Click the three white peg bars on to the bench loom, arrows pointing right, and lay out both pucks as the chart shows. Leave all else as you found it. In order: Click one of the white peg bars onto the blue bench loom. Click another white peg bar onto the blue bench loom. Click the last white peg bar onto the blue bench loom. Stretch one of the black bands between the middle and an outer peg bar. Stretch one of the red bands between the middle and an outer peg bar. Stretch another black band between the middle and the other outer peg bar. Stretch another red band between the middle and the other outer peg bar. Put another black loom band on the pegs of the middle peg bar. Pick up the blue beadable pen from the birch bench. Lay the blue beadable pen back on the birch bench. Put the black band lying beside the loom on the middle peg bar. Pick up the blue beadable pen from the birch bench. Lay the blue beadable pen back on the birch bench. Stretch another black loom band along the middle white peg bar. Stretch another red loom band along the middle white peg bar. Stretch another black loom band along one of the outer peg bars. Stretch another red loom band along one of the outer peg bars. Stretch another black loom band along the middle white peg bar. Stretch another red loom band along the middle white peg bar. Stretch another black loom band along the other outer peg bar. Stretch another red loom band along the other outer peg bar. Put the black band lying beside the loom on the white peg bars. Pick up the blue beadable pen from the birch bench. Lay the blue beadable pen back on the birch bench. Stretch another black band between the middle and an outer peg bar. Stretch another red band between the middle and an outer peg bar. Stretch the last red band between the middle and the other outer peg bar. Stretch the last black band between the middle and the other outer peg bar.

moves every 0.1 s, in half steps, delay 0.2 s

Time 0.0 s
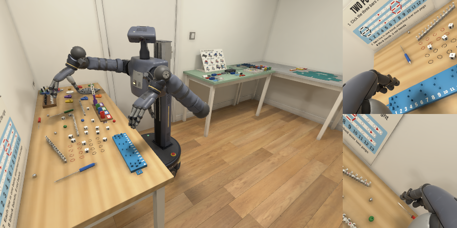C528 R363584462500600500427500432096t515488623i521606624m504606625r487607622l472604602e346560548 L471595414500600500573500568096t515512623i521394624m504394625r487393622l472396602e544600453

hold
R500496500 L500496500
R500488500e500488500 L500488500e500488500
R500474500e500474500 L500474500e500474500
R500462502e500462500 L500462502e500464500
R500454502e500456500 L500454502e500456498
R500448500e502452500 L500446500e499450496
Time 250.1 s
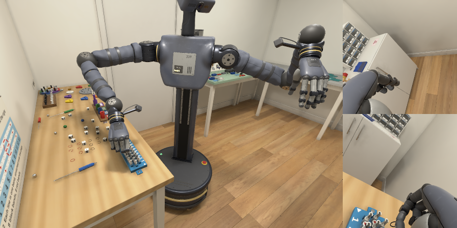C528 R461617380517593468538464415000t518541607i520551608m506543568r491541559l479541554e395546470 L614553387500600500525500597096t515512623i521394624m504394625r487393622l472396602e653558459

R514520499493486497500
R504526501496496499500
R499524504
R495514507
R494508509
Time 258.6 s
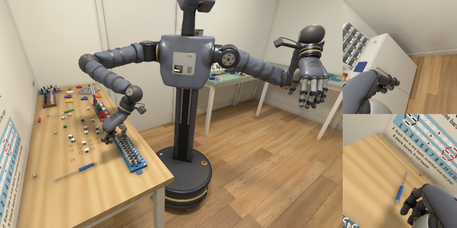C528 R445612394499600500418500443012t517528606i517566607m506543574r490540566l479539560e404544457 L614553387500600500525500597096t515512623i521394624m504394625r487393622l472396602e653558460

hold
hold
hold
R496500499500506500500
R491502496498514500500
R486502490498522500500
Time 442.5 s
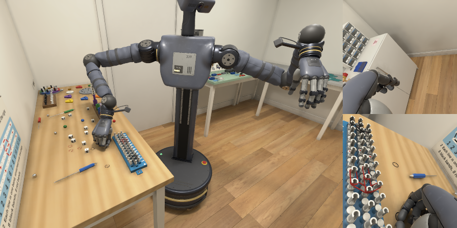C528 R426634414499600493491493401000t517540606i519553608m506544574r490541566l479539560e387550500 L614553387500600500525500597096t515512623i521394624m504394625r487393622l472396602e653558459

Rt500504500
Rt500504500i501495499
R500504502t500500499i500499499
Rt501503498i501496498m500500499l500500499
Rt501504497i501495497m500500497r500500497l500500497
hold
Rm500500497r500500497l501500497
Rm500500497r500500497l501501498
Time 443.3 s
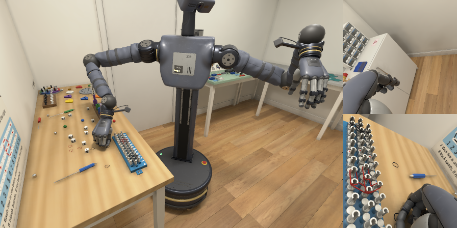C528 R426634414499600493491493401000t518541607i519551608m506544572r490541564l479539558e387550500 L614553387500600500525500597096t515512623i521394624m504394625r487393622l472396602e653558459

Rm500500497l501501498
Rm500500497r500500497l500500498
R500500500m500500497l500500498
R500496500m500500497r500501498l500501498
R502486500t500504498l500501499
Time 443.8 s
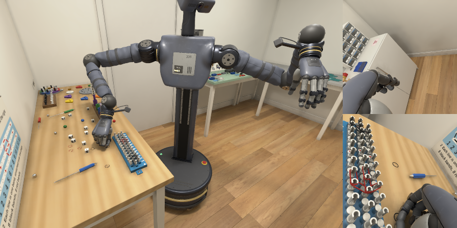C528 R426634414499600493491493401000t518541607i519551608m507544567r490540560l479540554e387550500 L614553387500600500525500597096t515512623i521394624m504394625r487393622l472396602e653558459

R504474497
R507462493i500496498m500500501l500500501
R510456490r499500501
R521452480
R528454473e501488471
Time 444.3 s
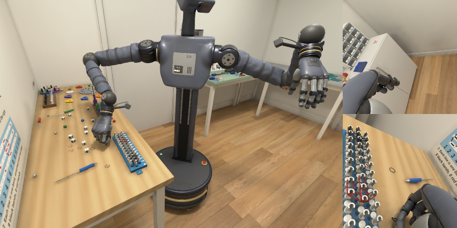C528 R427627413499600493491493401000t517541607i519551608m507544566r490541559l479541554e387548501 L614553387500600500525500597096t515512623i521394624m504394625r487393622l472396602e653558459

R527462471m500500501
R522474478
R514488489
hold
R500500500
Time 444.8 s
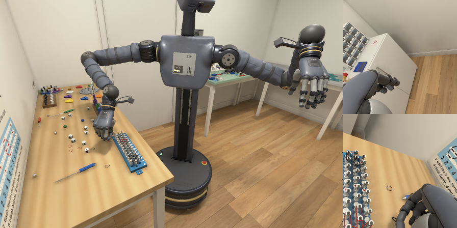C528 R433618407499600494491493401000t517541607i519551608m507544567r490541559l478541554e387546494 L614553387500600500525500597096t515512623i521394624m504394625r487393622l472396602e653558459

hold
R502500498500498500500
R512500488502492500500
R526498473504484501500
R539496458507474503500
R551496446509466502500
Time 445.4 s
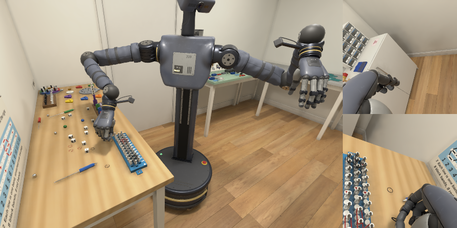C528 R435618405499600494495494400000t517541607i519551608m507544567r490541559l478541554e388547491 L614553387500600500525500597096t515512623i521394624m504394625r487393622l472396602e653558459

R556496441511464502500
R558496439511464502500
R558496441511464502500e535484414
R556496441511462502500
R556496441511462502500
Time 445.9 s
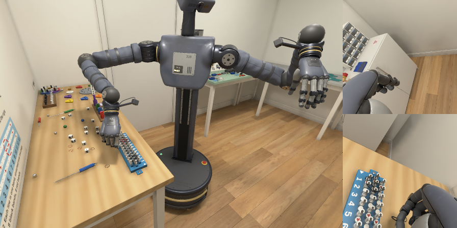C528 R449618391497600503526504403000t517541607i519551608m507544567r490541560l478541554e395545470 L614553387500600500525500597096t515512623i521394624m504394625r487393622l472396602e653558459

R553498446509466502500
R541508460507474503500
R524518475504484501500
R511524492502492500500
R500524500
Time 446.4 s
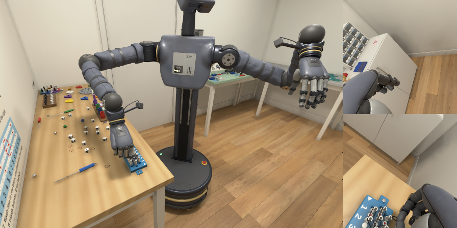C528 R462618378493599510552512416000t517541607i519551608m507544567r490541560l478541554e406545454 L614553387500600500525500597096t515512623i521394624m504394625r487393622l472396602e653558459

R497520507
R495512507
R496506509
R496504511
R496502511496500503500
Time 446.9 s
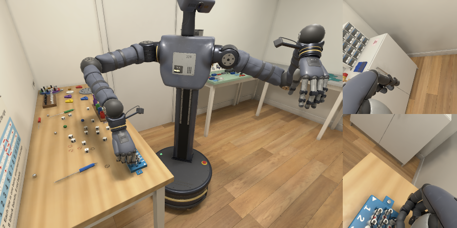C528 R462623378493599510554512417000t517541607i519551608m507544567r490541560l478541554e406547454 L614553387500600500525500597096t515512623i521394624m504394625r487393622l472396602e653558459

R496502513493498507500
R498502513488498514500
R502500510483498519500t501503498i501497498
R503500508482498522500m500500501r500500501l501500501e498492500
R503500506482498522500
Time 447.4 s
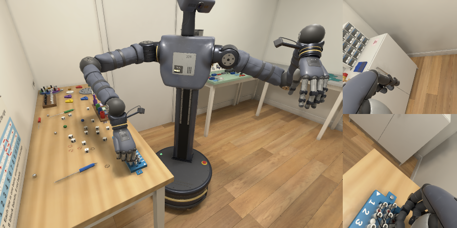C528 R461623381486599504554511416000t517541607i519551608m507544567r490541560l478541554e404547456 L614553387500600500525500597096t515512623i521394624m504394625r487393622l472396602e653558459

R505500505482498522500t500503498
R505502505482498522500
R503500506484498521500
R499500508485498517500
R494500513487498508500
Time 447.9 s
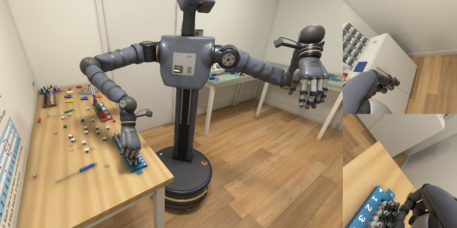C528 R461623382467593486554507416000t518541607i520551608m507544568r490541561l479541555e405548456 L614553387500600500525500597096t515512623i521394624m504394625r487393622l472396602e653558459

R491500516488500502500
R490500514491500498500
R490502510
R491500504
R489500498
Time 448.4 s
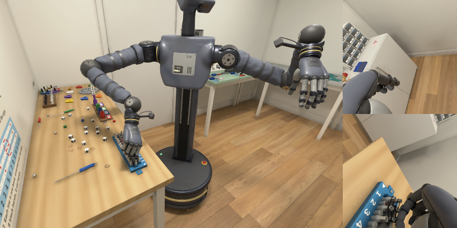C528 R460623384463590477554501416000t518541606i520551608m507544568r490541561l479541555e402551460 L614553387500600500525500597096t515512623i521394624m504394625r487393622l472396602e653558459

R489500496
R491500496
hold
hold
hold
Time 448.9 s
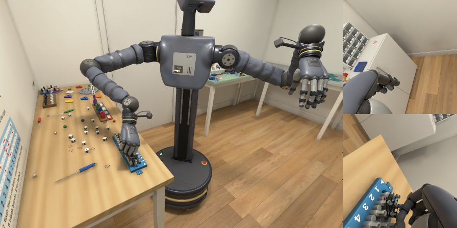C528 R458623384463590477554501416000t517541606i520552608m507544568r490541561l479541555e402550460 L614553387500600500525500597096t515512623i521394624m504394625r487393622l472396602e653558459

hold
R498502498
R495502497500500498500
R493502493503500493500
R492502489508500486500i500496498
R492504489512500479500t501504499i500496498r500500499
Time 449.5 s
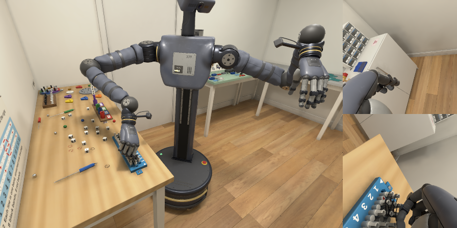C528 R457623383465591478554500416000t517541606i520552608m507544568r490541561l479541555e401550461 L614553387500600500525500597096t515512623i521394624m504394625r487393622l472396602e653558459

R494504489516500477500i501496498m500500499l500500499
R499502494514500479500t501505498i501495497m500500498r500501498l500500498
R501498496509500484500m500500497r500501498
R500500498504500491500r500501498l500501498
Rm500501498r500501498
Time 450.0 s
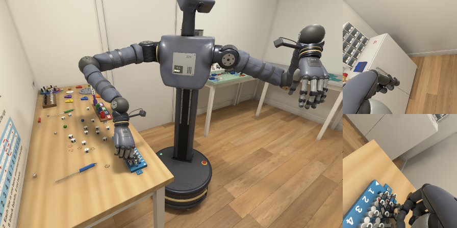C528 R457624382481598489554501416000t517542606i519552608m507544566r490542559l478541553e401547461 L614553387500600500525500597096t515512623i521394624m504394625r487393622l472396602e653558459

R498500500
hold
Rm500500499
hold
Rt501504498i501495497m500500501
Rt501500499i500500498m500499505r500499502l501498502
Rt501496500i500504499m500499504r500498507l501498505
Rt500495500i499506499m499499507r500499505l500499504
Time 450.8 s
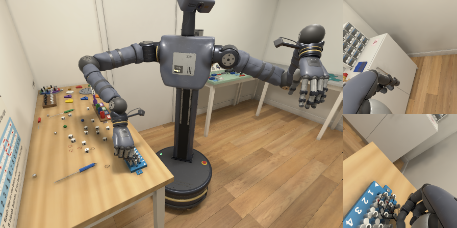C528 R457624382483598489554500416000t517542606i519552608m507545564r490543557l478542552e401547461 L614553387500600500525500597096t515512623i521394624m504394625r487393622l472396602e653558459

Rt500496501l500499502
Rm500500505r500500502l500500502
hold
Rm500500502r500500502
R502498500r500500502l500500502
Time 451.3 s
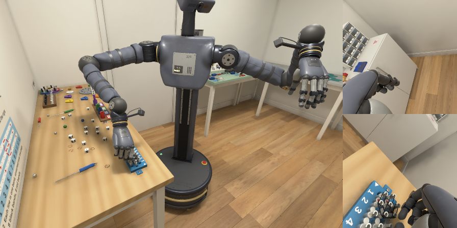C528 R457624382483598489554500416000t517536607i518558607m507543573r490541564l478540558e401547461 L614553387500600500525500597096t515512623i521394624m504394625r487393622l472396602e653558459

R502494500
R500488500r500499501
R496482503500502498500e496486503
R477480510499508496500e485484519
R447484520499514496500e471484542
R418492531501520494500
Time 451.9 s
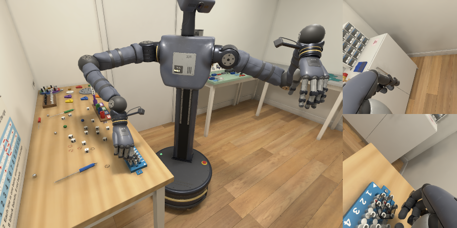C528 R457621382483598489553500415000t517536607i518558608m506543574r490540566l478540559e399544463 L614553387500600500525500597096t515512623i521394624m504394625r487393622l472396602e653558459

R403494534501524492500
R399502535499526492500
R405510534499526492500
R408514533501524492500
R412516530501524492500
